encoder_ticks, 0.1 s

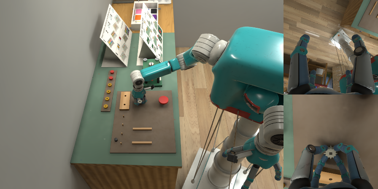R joints -34 23 40 94 38 -84 -43, 43 -619 21, -1 0 -100, 100 -3 -1, 25, tips 0 -19 122, 19 0 122, 0 19 122, -19 0 122. L joints 106 25 -65 79 -74 102 -11, 418 -7 507, 0 0 -100, 0 -100 0, 126, tips 0 73 123, 73 0 123, 0 -73 123, -73 0 123. Torso joints 664. Base. Camera 782 -120 1165, -53 -35 -77, -48 87 -6
1663,2307,2498,3116,2486,1097,1564,25,0,-19,122,19,0,122,0,19,122,-19,0,122,3250,2335,1307,2950,1202,3208,1924,126,0,73,123,73,0,123,0,-73,123,-73,0,123,664,0,0,2048

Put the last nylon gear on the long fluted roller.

1659,2309,2501,3127,2489,1089,1568,10,0,-6,116,1,0,113,0,2,114,-1,0,113,3250,2335,1307,2950,1202,3208,1924,126,0,73,123,73,0,123,0,-73,123,-73,0,123,664,0,0,2048
